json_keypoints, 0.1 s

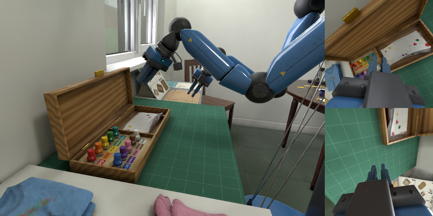R 534 -182 124, 48 1 -88, 88 1 48, 15. L 697 125 236, 57 0 -82, -54 -75 -38, 15. Base. Camera 458 857 391, 20 -92 -33, -97 -23 4
{"right": {"points": [476.5, -183.4, 229.1, 518.2, -182.3, 115.2, 549.3, -181.8, 132.1]}, "left": {"points": [628.1, 124.7, 334.0, 687.3, 111.4, 228.9, 706.5, 137.9, 242.3]}, "base": [0.0, 0.0, 0.000]}

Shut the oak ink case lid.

{"right": {"points": [472.4, -187.6, 229.9, 513.9, -186.7, 116.0, 544.8, -186.2, 132.6]}, "left": {"points": [644.3, 125.6, 351.5, 706.6, 111.2, 248.4, 722.2, 140.9, 259.8]}}
